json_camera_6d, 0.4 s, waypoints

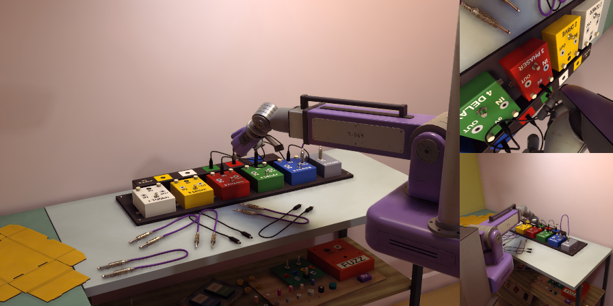R 67 -8 1953, 25 14 96, -86 49 16, 10, tips 18 28 104, 18 68 105, 6 37 87, -9 31 79, -18 32 70. Base. Camera 797, -2 -94 -34
{"arm": {"position": [0.067, -0.008, 1.953], "rotation": [0.443, 0.863, -0.244, -0.860, 0.486, 0.157], "gripper": 0.010, "thumb": [0.018, 0.028, 0.104], "index": [0.018, 0.068, 0.105], "middle": [0.006, 0.037, 0.087], "ring": [-0.009, 0.031, 0.079], "little": [-0.018, 0.032, 0.070]}, "base": [0.000, 0.000, 0.000]}

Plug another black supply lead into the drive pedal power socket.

{"arm": {"position": [0.095, 0.007, 1.916], "rotation": [0.783, 0.556, -0.279, -0.574, 0.818, 0.019], "gripper": 0.010, "thumb": [0.018, 0.027, 0.104], "index": [0.017, 0.068, 0.105], "middle": [0.006, 0.037, 0.087], "ring": [-0.009, 0.031, 0.078], "little": [-0.017, 0.032, 0.070]}, "base": [0.000, 0.000, 0.000]}
